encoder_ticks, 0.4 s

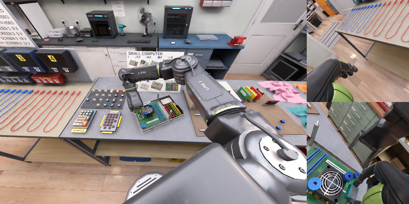R joints 91 20 -111 66 -53 98 45, 456 -136 79, 0 0 -100, -100 7 0, 12, tips 19 29 124, 21 67 126, 6 45 63, -10 43 56, -22 42 51. L joints -11 66 40 129 54 -104 48, 349 471 219, 0 0 -100, -82 -57 1, 96, tips 15 12 123, 21 -106 124, 4 -106 125, -13 -107 122, -28 -104 102. Torso joints 464. Base. Head -28 48. Camera 93 -34 571, 59 -32 -74, -47 -88 0
3086,2277,788,2797,1441,3163,2565,12,19,29,124,21,67,126,6,45,63,-10,43,56,-22,42,51,1923,2801,2504,3518,2668,864,2591,96,15,12,123,21,-106,124,4,-106,125,-13,-107,122,-28,-104,102,464,0,0,2048,1729,2593

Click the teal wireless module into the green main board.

3052,2268,780,2776,1421,3137,2544,0,23,59,112,20,36,112,6,44,63,-10,44,56,-21,41,52,1923,2800,2505,3517,2668,864,2589,96,15,12,123,21,-106,124,4,-106,125,-13,-107,122,-28,-104,102,464,0,0,2048,1729,2593
